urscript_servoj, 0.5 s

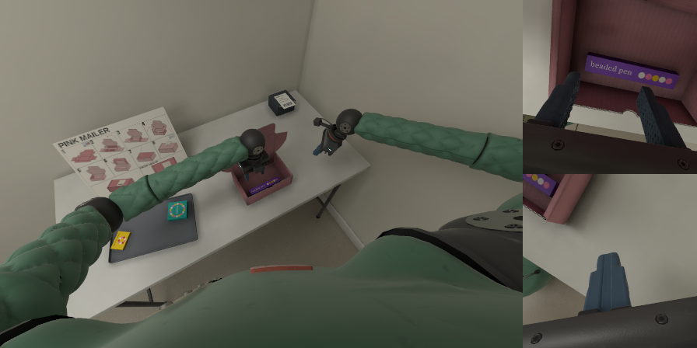R joints 28 68 -54 114 68 -58 -22, 616 -376 160, 17 30 -94, 88 -48 0, 0. L joints 43 19 -75 104 46 -96 92, 588 -99 127, 0 0 -100, 27 -96 0, 59. Torso joints 916. Base. Camera 129 -21 880, 51 -12 -85, -23 -97 0
servoj([0.4829, 1.1940, -0.9506, 1.9942, 1.1942, -1.0055, -0.3769]) # right
rq_move(255) # right
servoj([0.7462, 0.3279, -1.3049, 1.8084, 0.7991, -1.6772, 1.6029]) # left
rq_move(117) # left
set_torso([0.916])
set_base([0.000, 0.000, 0.0000])

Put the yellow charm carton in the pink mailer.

servoj([0.4826, 1.1934, -0.9509, 1.9915, 1.1956, -1.0046, -0.3791]) # right
servoj([0.6894, 0.5019, -1.3032, 2.0140, 0.7953, -1.6853, 1.6339]) # left
set_base([0.000, 0.000, 0.0002])
